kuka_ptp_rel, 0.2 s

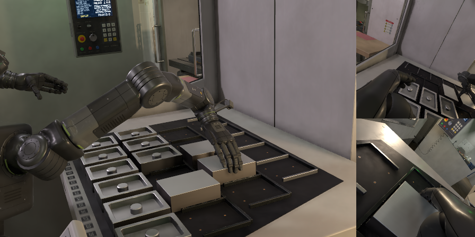R joints -33 136 11 72 104 -92 130, 468 -591 868, -8 -5 -100, -63 -77 9, 96, tips 20 -8 123, 20 116 119, 3 111 124, -13 110 120, -28 103 103. L joints 77 36 -23 125 79 -75 81, 445 39 1095, -10 -87 -48, -98 19 -12, 96, tips 15 12 123, 21 -106 124, 4 -106 125, -13 -107 122, -28 -104 102. Torso joints 151. Camera -634 -923 1373, 88 39 -29, 38 -92 -7

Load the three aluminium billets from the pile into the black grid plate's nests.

R: PTP_REL {A1 -0.68, A2 -0.27, A3 0.00, A4 0.02, A5 -0.15, A6 0.65, A7 0.28}
R: GRIP(91.8)
R: SET_thumb({thumb_x 0.5, thumb_y -9.0, thumb_z 1.5})
R: SET_index({index_x -0.2, index_y 5.4, index_z -0.8})
R: SET_middle({middle_x 0.3, middle_y 4.9, middle_z 0.6})
R: SET_ring({ring_x 0.2, ring_y 2.4, ring_z -0.2})
R: SET_little({little_x 0.0, little_y -1.2, little_z 1.1})
L: PTP_REL {A1 0.08, A2 -0.09, A3 -0.11, A4 -0.07, A5 -0.08, A6 -0.02, A7 0.02}
